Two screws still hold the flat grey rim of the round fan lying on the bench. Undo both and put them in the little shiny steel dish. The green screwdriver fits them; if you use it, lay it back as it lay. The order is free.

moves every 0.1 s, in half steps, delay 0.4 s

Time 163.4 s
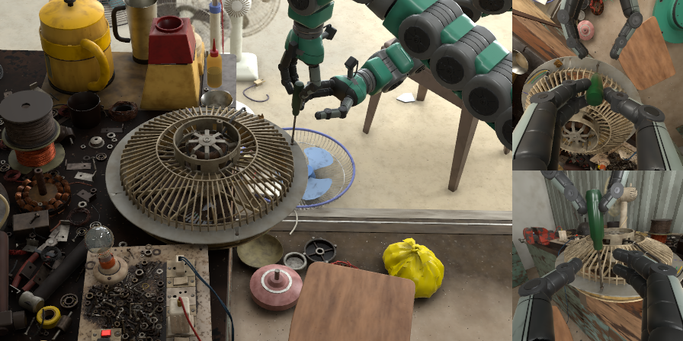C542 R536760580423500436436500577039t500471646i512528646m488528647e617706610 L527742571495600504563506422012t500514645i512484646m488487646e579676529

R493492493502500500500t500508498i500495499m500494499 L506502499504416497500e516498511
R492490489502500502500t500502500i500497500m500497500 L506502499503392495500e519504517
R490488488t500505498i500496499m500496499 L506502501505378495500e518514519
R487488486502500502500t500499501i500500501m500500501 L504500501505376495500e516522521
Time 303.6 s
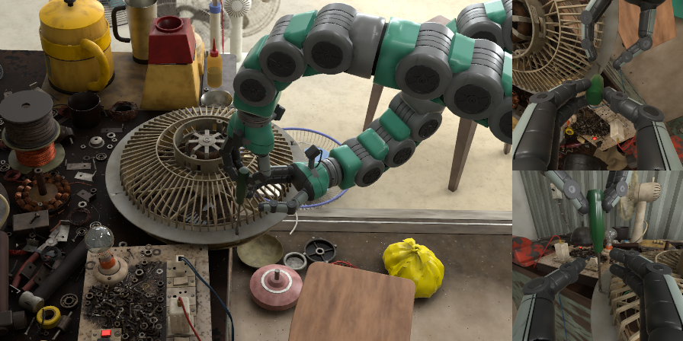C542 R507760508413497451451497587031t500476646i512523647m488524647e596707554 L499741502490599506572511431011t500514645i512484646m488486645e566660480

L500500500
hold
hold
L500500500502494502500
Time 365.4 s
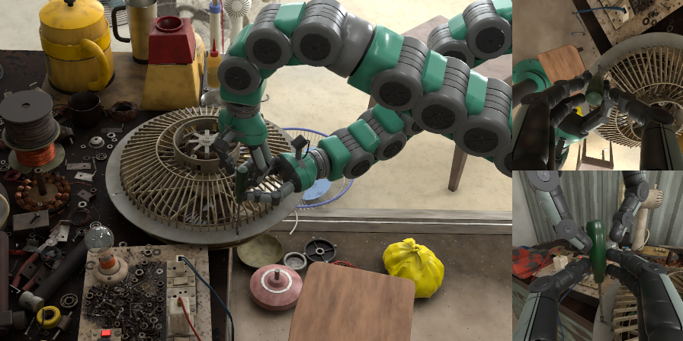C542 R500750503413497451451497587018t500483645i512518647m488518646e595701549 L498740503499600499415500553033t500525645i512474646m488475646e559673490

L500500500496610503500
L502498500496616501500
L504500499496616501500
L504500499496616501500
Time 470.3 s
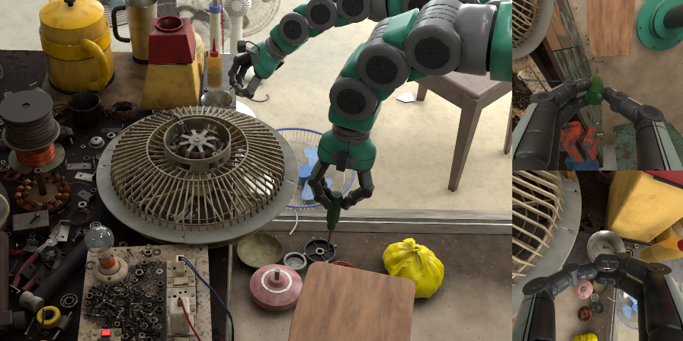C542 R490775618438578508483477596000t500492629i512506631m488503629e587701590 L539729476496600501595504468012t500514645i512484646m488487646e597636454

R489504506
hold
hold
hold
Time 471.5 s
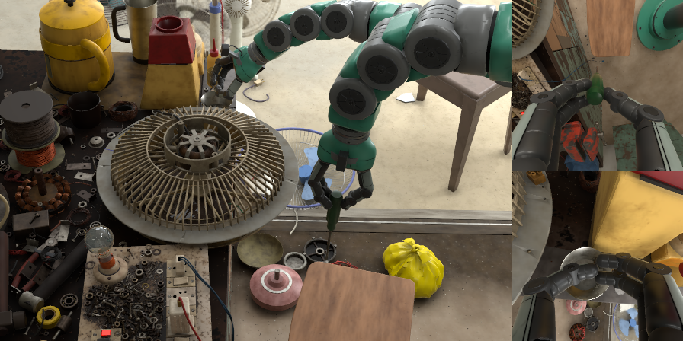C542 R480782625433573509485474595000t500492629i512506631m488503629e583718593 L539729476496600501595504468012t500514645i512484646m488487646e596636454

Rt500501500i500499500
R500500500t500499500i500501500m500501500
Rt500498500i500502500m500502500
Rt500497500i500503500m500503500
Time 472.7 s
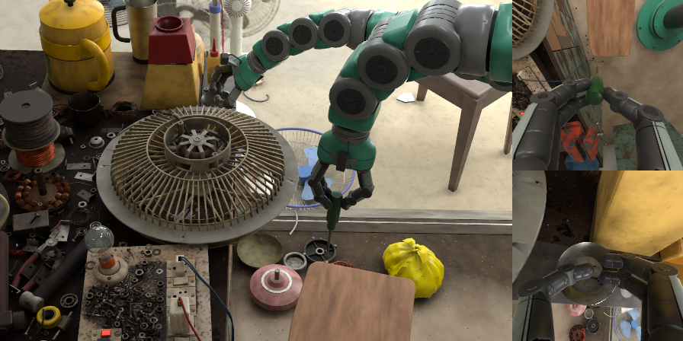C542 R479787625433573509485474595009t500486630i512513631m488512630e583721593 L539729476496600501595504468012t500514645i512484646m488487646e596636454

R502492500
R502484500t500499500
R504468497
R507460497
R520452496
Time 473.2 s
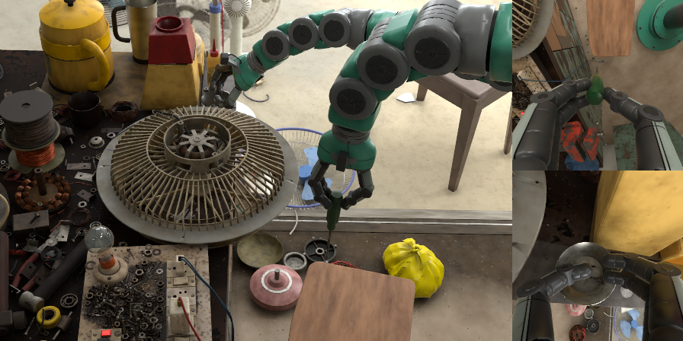C542 R479787625433573509485474595011t500485629i512514631m488514631e583720593 L539729476496600501595503468012t500514645i512485646m488487646e596636454

R534454496
R550448493e538414497
R563454490
R569452489498500498500
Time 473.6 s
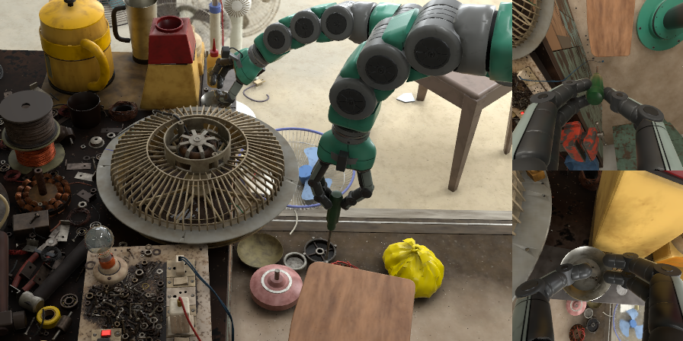C542 R481780624432573510485474595012t500485629i512514631m488514631e585711593 L539729476497600501595503468012t500514645i512484646m488487646e596636454

R568452491
R558462493
R540474497
R522488498
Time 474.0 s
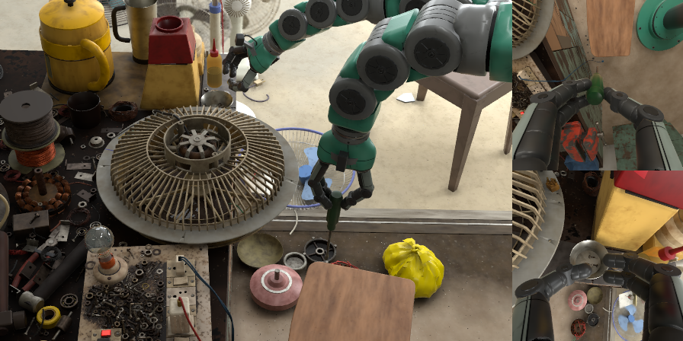C542 R491770622432572510486473595012t500485629i512514631m488514631e594693593 L539729476497600501595503468012t500514645i512485646m488487646e596636454

hold
hold
hold
hold
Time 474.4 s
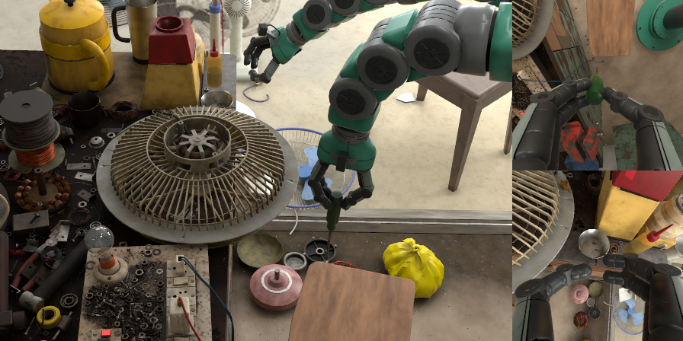C542 R502763620432573509486474596012t500485629i512514631m488514631e602683594 L539729476497600501595503468012t500514645i512485646m488487646e596636454

Rt500499501i500501501m500502501
Rt500489510i500511509m500511509
Rt500469518i500532517m500532517
Rt500450515i500550515m500550515
Rt500456506i500547506m500547506
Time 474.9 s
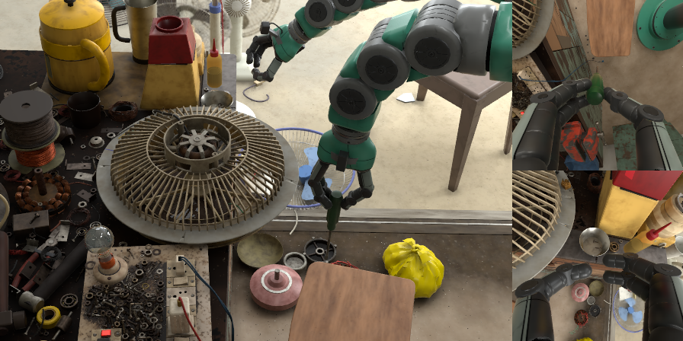C542 R502763620432573509485475596012t500484629i512514631m488514631e602683594 L539729476497600501595503468012t500514645i512485646m488487646e596636454

Rt500472499m500530499
Rt500486497i500514497m500514497
Rm500505499
hold
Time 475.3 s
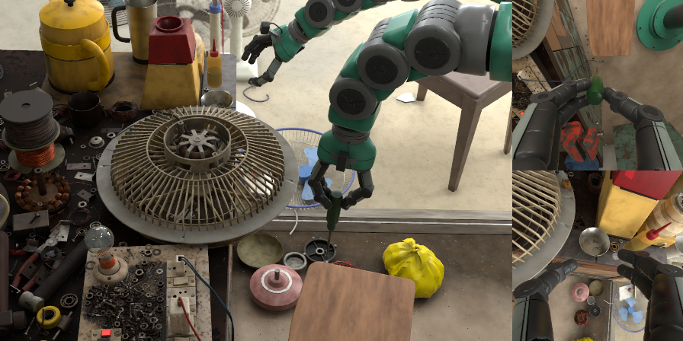C542 R502763620432573509485475596089t500446648i512553649m488553649e602683594 L539729476496600501595504468012t500514645i512485646m488487646e596636454

Ri500501500
R504498499t500506500i500496500m500496500 L501500504
R516496499497498505500t500513500i500490500m500490500 L501502518
R532494498494494509500t500512500i500488500m500488500 L505504536
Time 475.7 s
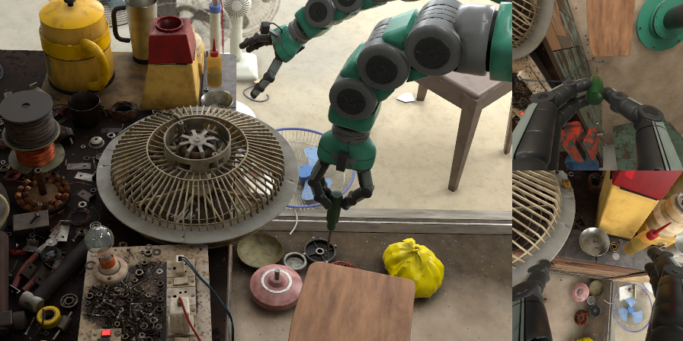C542 R502763620432573509485475596126t500426645i512573647m488574646e602683594 L539729476496600501595504468012t500514645i512485646m488487646e596636454

R555490498489490516500t500509500i500489500m500489500 L508508562
R573484497486486521500t500506500i500489500m500489500e602498566 L510510584
R582484495484484523500t500505500i500489500m500489500e616510576 L510510596
R584484492484484523500t500505500i500489500m500489500e622524577 L512512595
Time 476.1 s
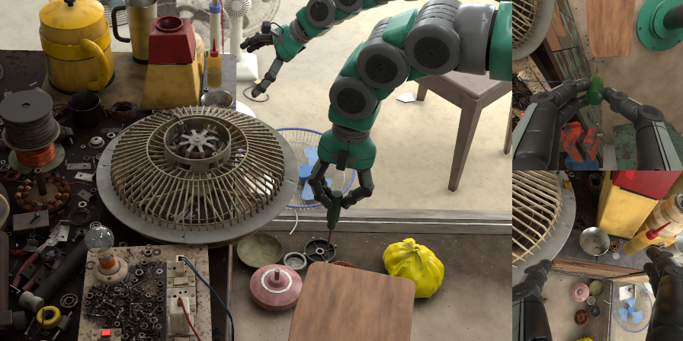C542 R506762620430571506484476596111t500437646i512564647m488564647e606682596 L540730480497600501595503468012t500514645i512485646m488487646e596636456

R584484494482484526500t500506500i500489500m500488500e624540576 L512514597
R586484494483484528500t500507500i500488500m500488500e624546574 L512514597t500480490i500520491m500515494
R589484496483484528500t500508500i500488500m500488500e617544572 L513512599t500477489i500522490m500517493
R588482494483482530500t500508500i500488500m500488500e604536568 L513512599t500475487i500524489m500519492
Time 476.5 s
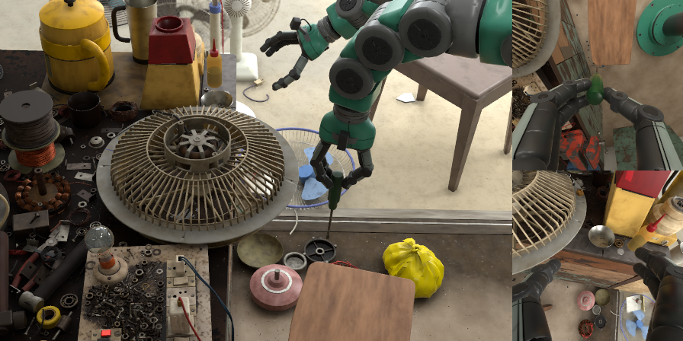C542 R521759619420559493479482596091t500444646i512551647m488551647e629683610 L542731498497600500595503468012t500514645i512485646m488487646e596638470

R587484496483484530500t500509500i500489500m500489500e594532566 L510512598
R586486494483486530500t500509500i500495500m500495500e584532557 L510512598
R578488481483486528500t500509500i500496500m500496500e572536546 L512514597i500523489
R567494469482486526500t500511500e556540536 L514512597
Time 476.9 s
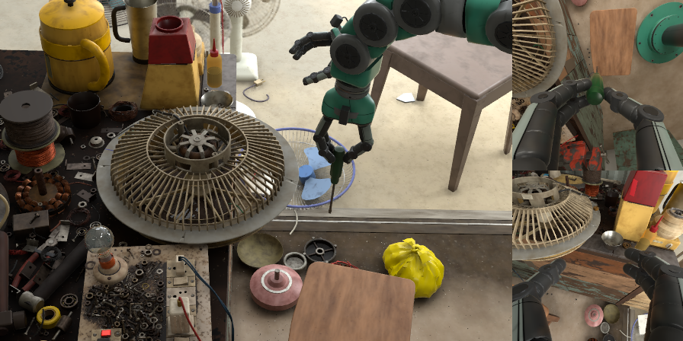C542 R537756616412543481473487595071t500451646i512539647m488539647e654692624 L544734516497600500595503468011t500514645i512485646m488487646e596641486

R553500447482486524500t500503499i500495499m500495499e537544526 L513512599
R545504439482488524500t500511498i500489498m500490498e524546518 L513514599
R542502429482490522500t500503500i500499500m500501500e513548514 L510514598
R542506429482490522500t500508499i500497499m500497499e503546514 L510512598
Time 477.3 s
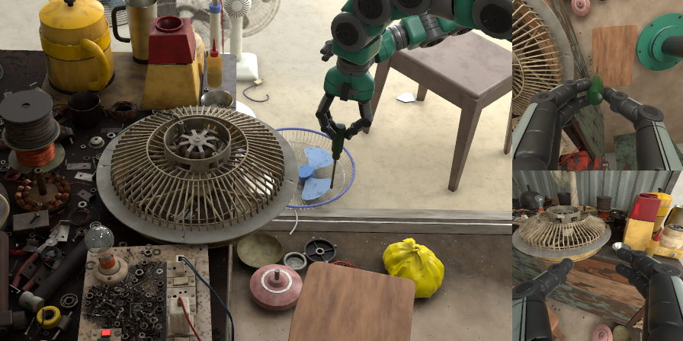C542 R553752612407522470468491594053t500462646i512532647m488531647e670701633 L547737536497600500595503468011t500514645i512485646m488487646e596645502

R539504427482490522500t500499501i500505501m500505501e490544512 L512516597
R534506431484490521500e476540511 L511510592
R518506444487492517500e460526505 L509512571
R500504457492492512500e449512499 L507506548
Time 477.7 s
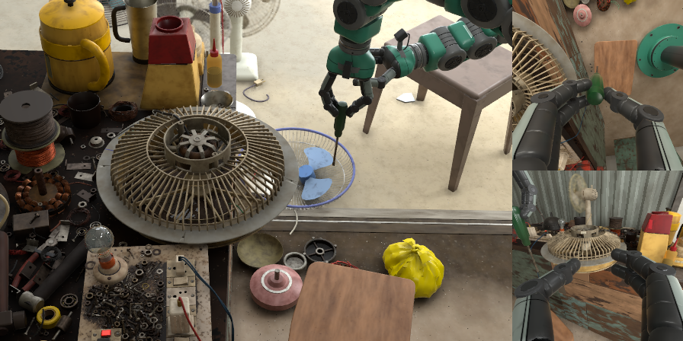C542 R562752598407503464464496593039t500470645i512526646m488526646e676712635 L549739556497600500595503468011t500514645i512485646m488487646e597653518

R482506467495494505500e448504492 L502504524
R471502477e455500486
R475502484e463496489
R482500491e472494491
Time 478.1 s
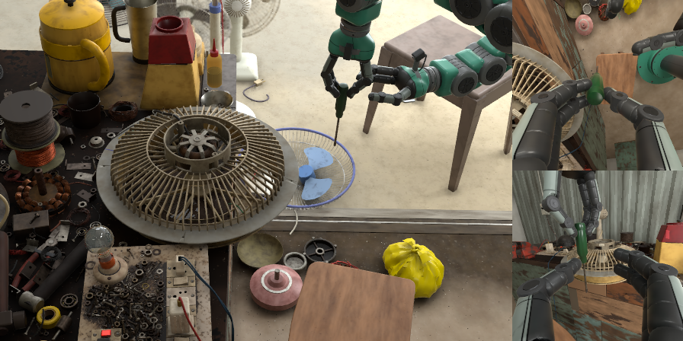C542 R567752585409487460460500592043t500469646i512529647m488530647e670718636 L552741573497600500595503468011t500514645i512485646m488487646e597660529

Re483496497
hold
R500500502
hold
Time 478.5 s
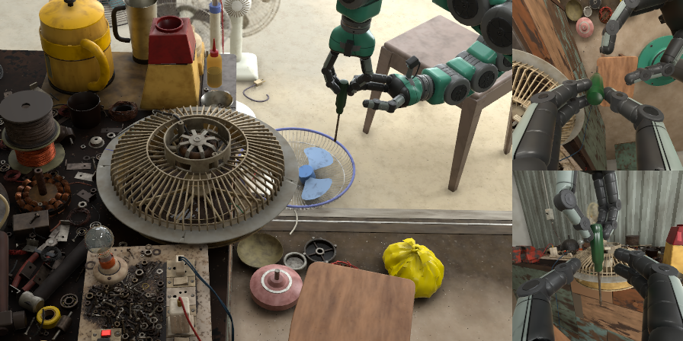C542 R562752581410485459458501591043t500469646i512529647m488530647e662717633 L552741575496600500595503468011t500514645i512485646m488487646e597660530

Rt500503500i500497500m500497500
R496500499t500505500i500495500m500495500
R491498496t500505500i500495500m500495500
R482498491i500498500m500498500
R476496490t500508498i500494499m500494499
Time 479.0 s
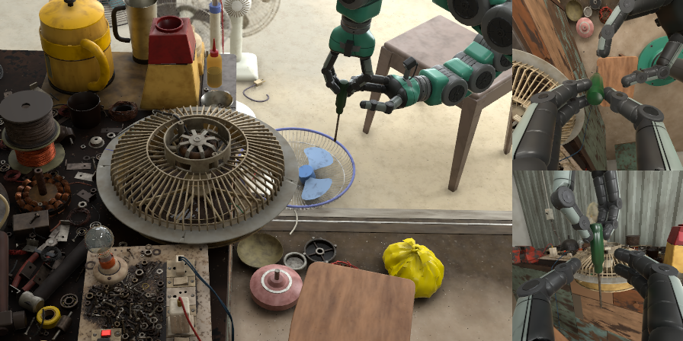C542 R561752581410485459458501591042t500470646i512529647m488529647e662717633 L552742575496600501595504468011t500514645i512485646m488487646e597660530

R473496489t500501500i500499500m500499500
R473496489
R478496492
R486498492
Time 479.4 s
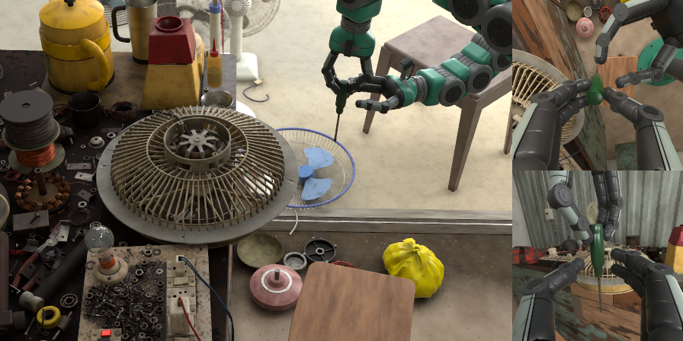C542 R558752579410485459458501591032t500476645i512524647m488525646e658717631 L552741575496600501595504468011t500514645i512485646m488487646e597660530

Rt500499500
hold
R500500500
Rt500503500i500497500m500497500
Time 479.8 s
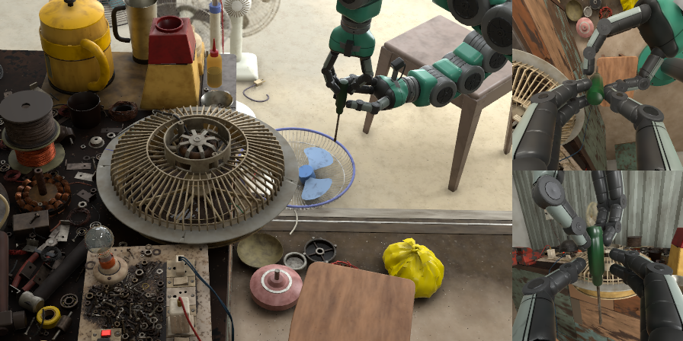C542 R554751577410485459458501591031t500476645i512524647m488524646e655716629 L552742575496600501595504468011t500514645i512485646m488487646e597660530

Rt500505500i500495500m500495500
Rt500505500
Rt500505500i500495500m500495500
Rt500505500i500495500m500495500
Rt500499500i500495500m500495500
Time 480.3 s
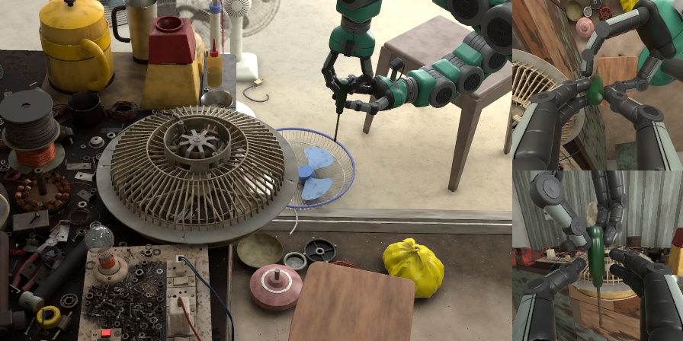C542 R554751577410485459458501591027t500477645i512521647m488522647e654716629 L552742575496600501595504468011t500514645i512485646m488487646e597660530

Rt500501500i500499500m500499500
Rt500508497i500496498m500496498
Rt500515495i500492497m500492497
Rt500518492i500488495m500488495
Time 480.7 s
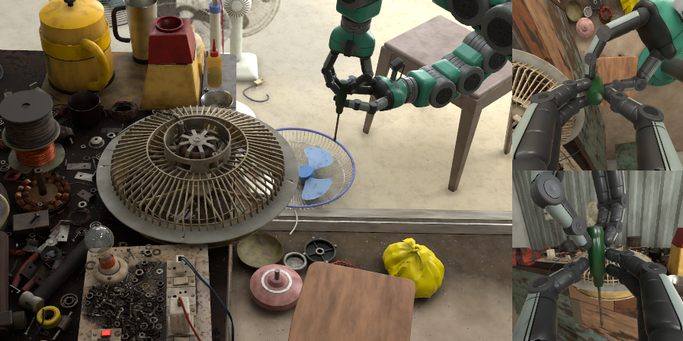C542 R554751577410485459458501591020t500480646i512517647m488517647e654716629 L552741575496600501595504468011t500514645i512485646m488487646e597660530

Rt500517493
hold
Rm500488496
hold
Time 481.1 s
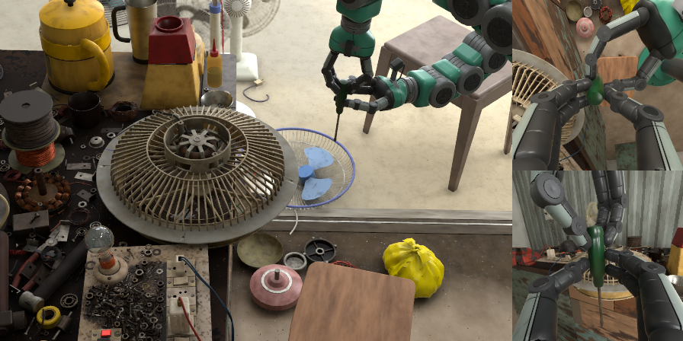C542 R554751577410485459458501591017t500482645i512516646m488517646e654716629 L552741575496600501595504468011t500514645i512485646m488487646e597660530

hold
Lt500487494i500512495m500510496
Lt500499500i500501500m500501500
Lt500501500i500499500m500499500
Lt500501500i500499500m500498500
Lt500502500i500498500m500498500
Lt500502500i500498500m500498500
Lt500510500i500492500m500491500
Lt500512500i500487500m500485500
Li500489500m500489500
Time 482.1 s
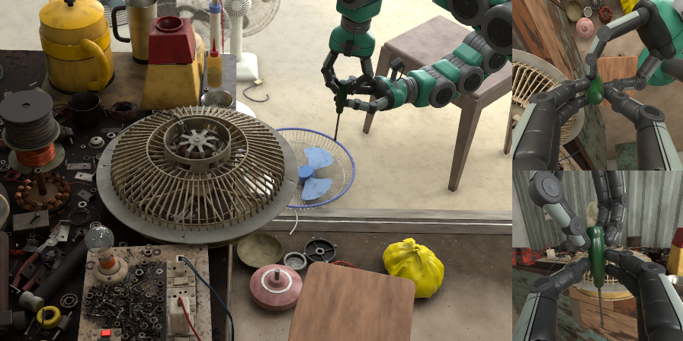C542 R554751577410485459458501591017t500483645i512516646m488517646e654716629 L552741575496600501595504468017t500517646i512481647m488484647e597660530

Li500496500
Li500501500m500499500
hold
L500496500t500506500i500496500m500495500
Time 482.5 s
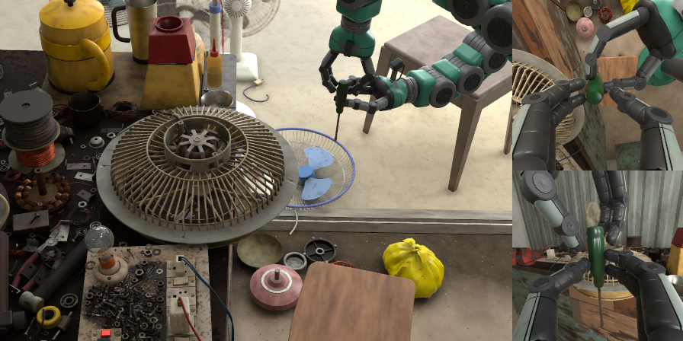C542 R554751577410485459458501591017t500483645i512516646m488517646e654716629 L552741575496600501595504468039t500528646i512471647m488473647e597660530

L500490500t500511500i500489500m500489500
L500480500t500516500i500484500m500484500
L500468500t500517500i500482500m500482500
R504500501 L493466497502496502500t500518500i500481500m500482500
R513502506 L482470489507490505500t500519500i500481500m500481500
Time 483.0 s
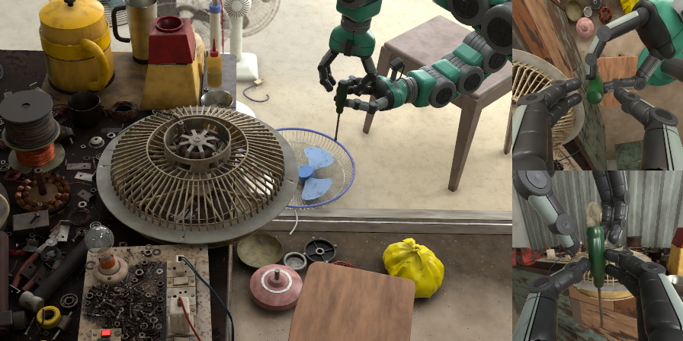C542 R554751577410485459458501591017t500483645i512516646m488517646e654716629 L552741575496600501595504468049t500534646i512468647m488467647e597660530

R525506514 L465480478512482510500t500518500i500481500m500481500
R537512522 L449492467519474515500t500519499i500483499m500482499
R531512537492500491500 L440498460523468516500t500517497i500482497m500482497
R514510554481500477500 L435500459527466515500t500516494i500482493m500483493
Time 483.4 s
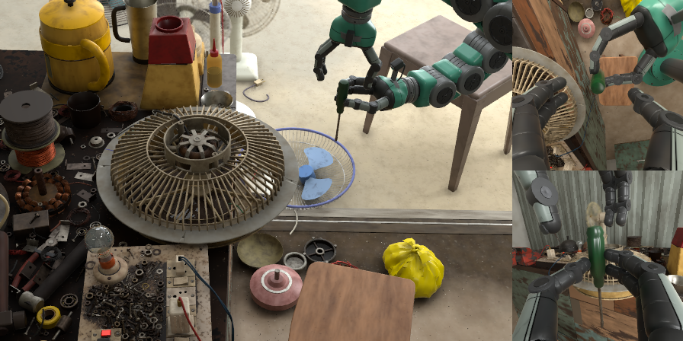C542 R555751578410485459458501591017t500483645i512516646m488517646e656716629 L550734575495600503595506471093t500556646i512445647m488446647e598657528

R493508571471502463500t500515494i500490497m500486495 L435502459529466515500t500516491i500482490m500482490
R477510582463504454500 L435502457531466514500t500516490i500485490m500485490
R468510587460508449500 L435500457531466513500
R466508590457512447500 L433502460533468512500t500506496
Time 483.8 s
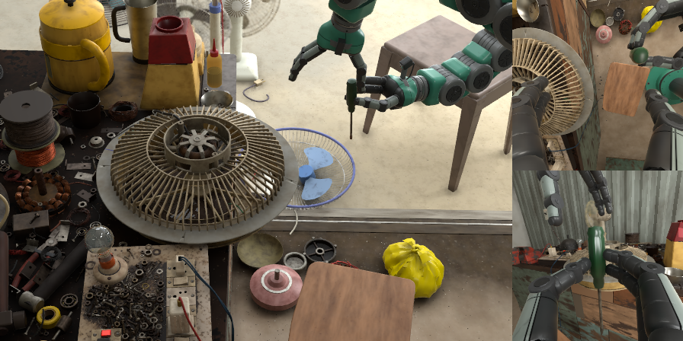C542 R560753585409489460459509591016t500483645i512515646m488517647e662715634 L538733568483597515598518493126t500578644i512423645m488423645e596651516

R464506592455518447500 L433504460532468510500
R464510592456522449500 L432506462532470508500
R464508590456528451500 L431512470530474507500t500499500
R464508592458532451500 L429516479525476503500
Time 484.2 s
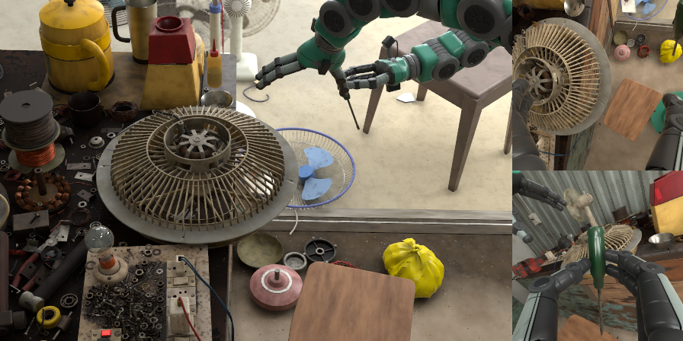C542 R555756603407509464472546584016t500483645i512515646m488517647e658700635 L524734560470590530595525521126t500593634i512409635m488409635e592650502

R460512589461534454500 L426518485523478502500
R451516585466536458500 L426520487523480502500
R440522572470536461500 L426524487523480502500
R427528567479536465500 L427524489522480500500
